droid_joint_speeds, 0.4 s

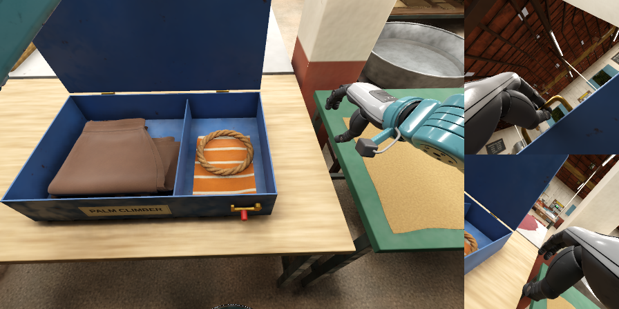R joints 39 57 -34 136 27 -71 56, 498 -220 212, 36 13 -92, 93 8 37, 60, tips 15 9 124, 21 84 125, 4 84 125. L joints 82 31 -49 90 -4 -52 58, 729 202 496, 90 2 -43, -43 -2 -90, 0, tips 15 -44 123, 21 -50 125, 4 -46 122. Torso joints 300. Base. Head 0 52. Camera 146 0 548, 61 0 -79, 0 -100 0

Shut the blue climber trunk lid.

[0.00, 0.00, 0.00, 0.00, 0.00, 0.00, 0.00, 0.37, 0.000, 0.000, 0.000, 0.000, 0.000, 0.000, 0.000, 0.000, 0.000, -0.09, 0.13, 0.05, 0.41, 0.07, -0.28, -0.03, 1.00, 0.000, 0.000, 0.000, 0.000, 0.000, 0.000, 0.000, 0.000, 0.000, 0.000, 0.000, 0.000, 0.000, 0.00, 0.00]
